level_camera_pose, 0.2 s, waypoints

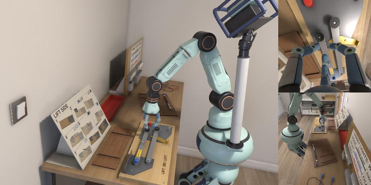R 120 691 1217, 0 100 -1, 55 0 -84, 32, tips 0 -24 147, 21 12 147, -21 12 147. Base. Camera 784, 3 38 93, 100 -9 0
R530673554500600499555500416032t500500500i500500500m500500500 B500500500

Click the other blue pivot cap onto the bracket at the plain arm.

R533673568500600500552500414032t500499500
